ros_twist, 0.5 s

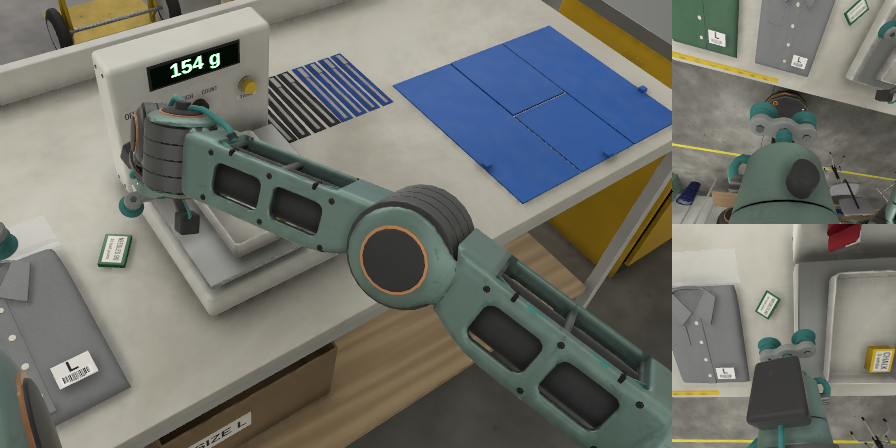R 786 -36 145, 43 6 -90, 20 -98 4, 40. L 621 181 337, 1 0 -100, 0 -100 0, 40. Camera 156 165 842, 50 -43 -75, -57 -82 9

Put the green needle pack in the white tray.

right_twist: {linear: {x: 0.078, y: 0.073, z: -0.149}, angular: {x: 0.09, y: -0.54, z: -0.06}}
right_gripper: {position: 0.040}
left_twist: {linear: {x: 0.000, y: 0.000, z: 0.000}, angular: {x: 0.00, y: 0.00, z: 0.00}}
left_gripper: {position: 0.040}
